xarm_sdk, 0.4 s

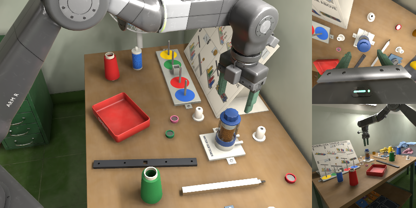R 646 -354 196, 0 0 -100, -22 -97 0, 80. Base. Camera 75 -550 703, 57 46 -68, 63 -78 -1
arm.set_servo_cartesian([645.7, -354.3, 196.1, -179.9, 0.0, -13.0])
arm.set_gripper_position(618)
base.move(0.0, 0.0, 0.0)

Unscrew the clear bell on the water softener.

arm.set_servo_cartesian([646.4, -354.3, 190.2, -179.9, 0.0, -13.0])
